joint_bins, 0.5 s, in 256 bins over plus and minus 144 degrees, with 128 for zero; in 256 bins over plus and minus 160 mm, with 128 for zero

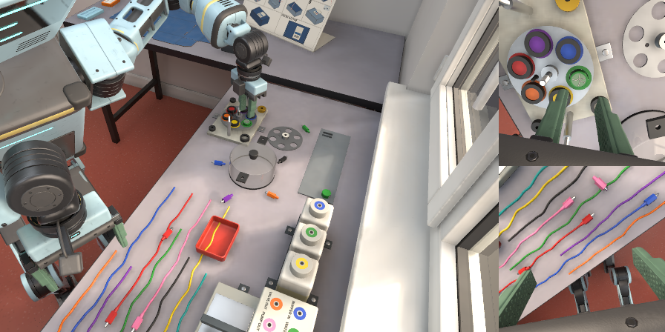R joints 144 10 -88 87 -72 96 -102, 499 9 199, 0 0 -100, 0 -100 0, 110. L joints 91 125 -67 119 104 -75 83, 257 589 88, 0 0 -100, 100 -6 0, 32. Torso joints 254. Base. Camera 858 3 732, -48 49 -73, 67 74 6

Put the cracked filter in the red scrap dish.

128 128 128 128 128 128 128 255 128 128 125 128 127 131 127 73 128 128 128 128
